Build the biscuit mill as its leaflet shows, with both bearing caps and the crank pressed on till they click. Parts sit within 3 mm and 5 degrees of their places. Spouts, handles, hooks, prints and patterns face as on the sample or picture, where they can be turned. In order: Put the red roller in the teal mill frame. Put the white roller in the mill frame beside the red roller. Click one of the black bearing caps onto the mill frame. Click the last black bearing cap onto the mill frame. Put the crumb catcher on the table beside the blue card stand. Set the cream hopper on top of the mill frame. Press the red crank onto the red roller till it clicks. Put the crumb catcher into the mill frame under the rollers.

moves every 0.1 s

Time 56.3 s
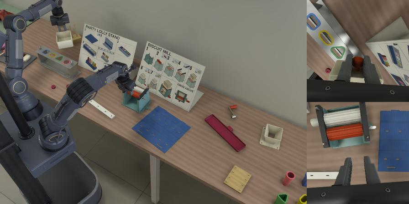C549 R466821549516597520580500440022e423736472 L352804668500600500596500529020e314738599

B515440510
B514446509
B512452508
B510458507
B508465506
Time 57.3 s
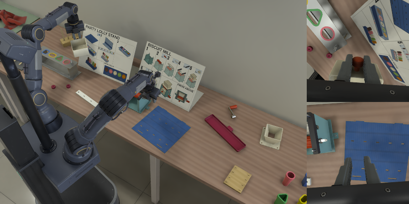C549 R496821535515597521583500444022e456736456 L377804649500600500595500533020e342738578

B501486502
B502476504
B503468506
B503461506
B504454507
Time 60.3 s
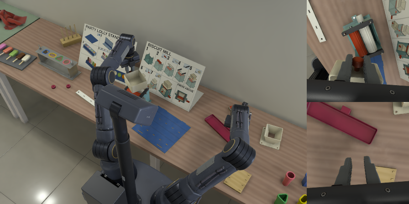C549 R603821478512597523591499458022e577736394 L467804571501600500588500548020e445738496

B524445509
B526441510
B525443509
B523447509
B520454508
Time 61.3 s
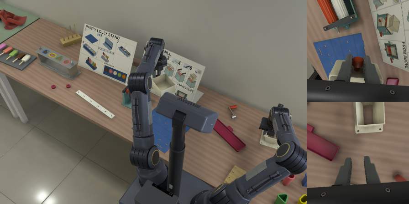C549 R642821475510597523593500462022e619736390 L502804562500600500586500551020e482738486

hold
hold
hold
hold
R506505506500500500540
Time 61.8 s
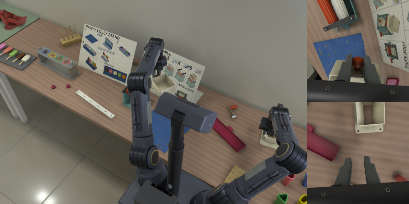C549 R642821476510597523593499462022e619736390 L502804562500600500586500551020e482738486

R514511514500500500540
R522518523500500500540
R527522529501500500540
R531526532501501500540
R532526532501501500540
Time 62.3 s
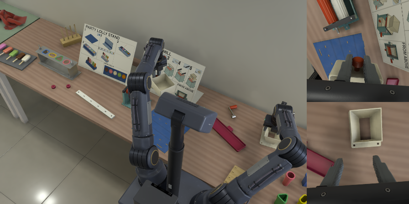C549 R651829486510597524593500462055e627746403 L502804562500600500586500551020e482738486

R531527532500500500540
R528527528500500499540
R518525518
R508520508
R502511502
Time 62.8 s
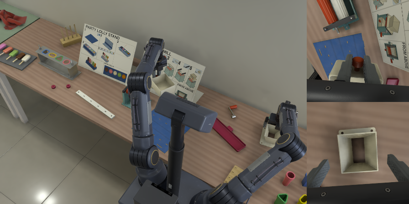C549 R665844500510597523592500462109e633760416 L502804562500600500586500551020e482738486

hold
hold
hold
R501507501501500501500
R502516503
R502520504
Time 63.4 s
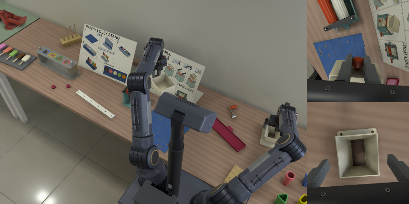C549 R665848501509597524592501461109e634763418 L502804562500600500586500551020e482738486

R501518504
R501516503
R501513502
R501508501
hold
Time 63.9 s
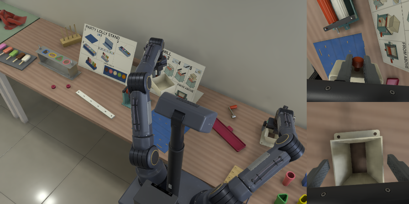C549 R666856502509597524592501462109e636767421 L502804562500600500586500551020e482738486

hold
R500498499501501500476
hold
hold
hold
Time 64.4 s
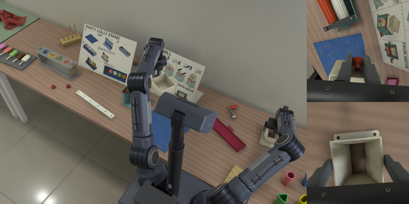C549 R666856503510596525592501461090e636767421 L502804562500600500586500551020e482738486

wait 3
R499499499500500500496
hold
hold
R499489499e500499499
R499478499499499499500e498494497
R499463499
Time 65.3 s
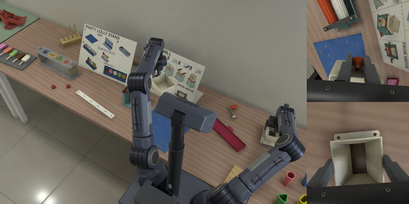C549 R666851503510597524592500461089e635766420 L502804562500600500586500551020e482738486

R496457498499498500500
R487456493500494500500
R477460487500488500500
R470466483500484500500
R467470482500483500500
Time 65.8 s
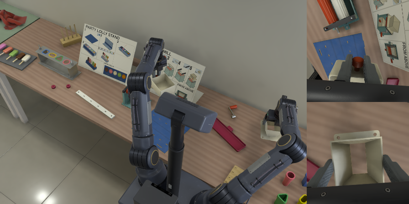C549 R656831498506597525598500478089e631754411 L502804562500600500586500551020e482738486

R466472481500482500500
R467473481500482500500
R468474483499483501500
R470475484499484501500
R476480487500488500500
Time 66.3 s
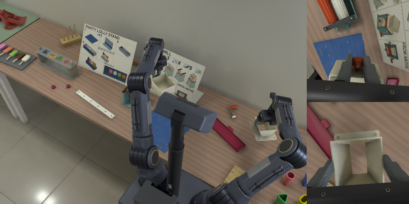C549 R641818490499597525600500506089e626744400 L502804562500600500586500551020e482738486

R484487490500492500500
R491493494
R497497497500498500500
hold
R500499499500500500500
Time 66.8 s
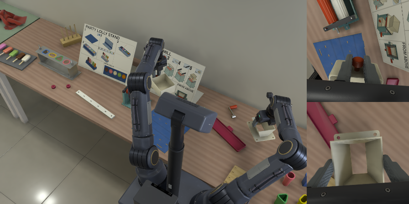C549 R637815487497597525599500514089e625742397 L502804562500600500586500551020e482738486

B500501501
B499505509
B497512525
R498498500 B495520542
B493528556
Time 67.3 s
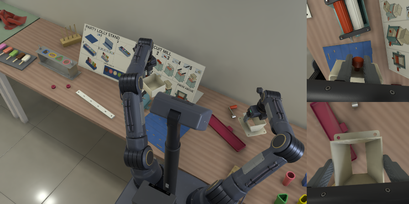C549 R624815499494597525598500522089e620742405 L483804562500600500581500558020e472738485

B492533566
B491533568
B491532567
B492527556
B495522545
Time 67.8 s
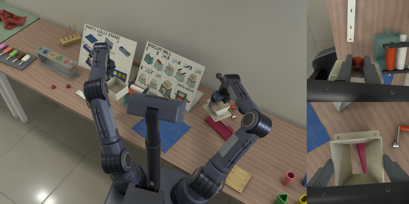C549 R584815522490597523591500542089e599742432 L433804554500600500567500574020e437738476

B497513526
B499506513
B501507515
B502514529
B502524547
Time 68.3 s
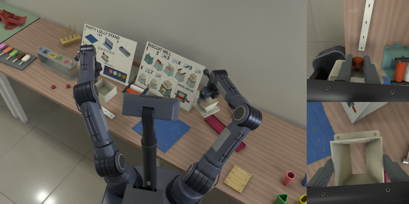C549 R566816531487597522586500551089e590742441 L412804548499600500559500580020e425738471

B502530559
B503534566
B503534568
B503532563
B502527554
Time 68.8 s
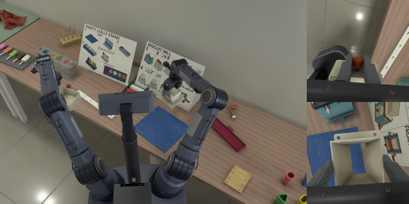C549 R516815548483597518572500569089e562742465 L363804529500600500539500592020e395738457

B502519539
B501510521
hold
hold
hold
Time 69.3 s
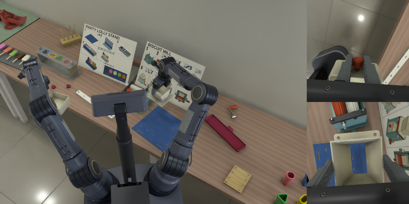C549 R505815550482597517568500573089e553742472 L353804522500600500534500594020e386738451

hold
hold
hold
hold
R490499505500499500500
R479499513500497500500
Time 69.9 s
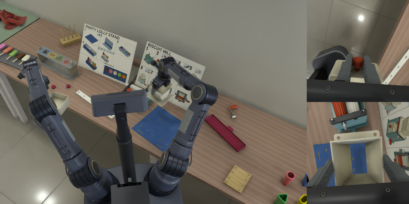C549 R504815550482597517568500573089e552742473 L353804522500600500534500594020e386738451

R465499521500495500500
R458499526501494500500
R454498528501493500500
R453498529501493501500
R454500528501493501500
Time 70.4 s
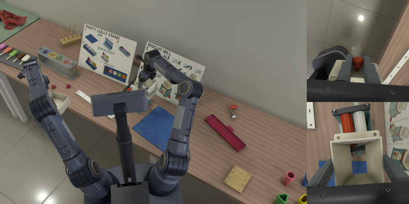C549 R483815564480597515560500580089e537752489 L353804523500600500534500594020e386738451

R457503526500494501500
R470509518500496500500
R486514509501498500500
R497510503
R500503500
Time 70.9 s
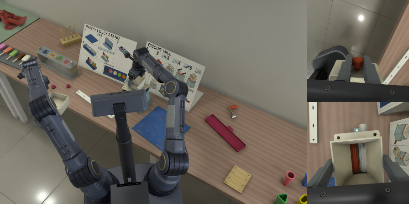C549 R469820573478597514554500584089e525761498 L353804522500600500534500594020e386738451

hold
hold
R501503499500500501500
R501506499
R501509498499500501500
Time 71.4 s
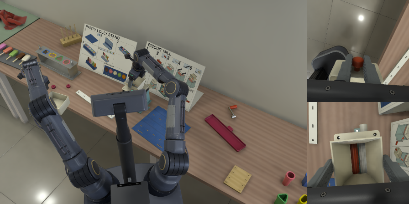C549 R469822573478596514554500584089e525762498 L353804522500600500534500594020e386738451

R500508499
R501508499
R501507499
R501504499
hold
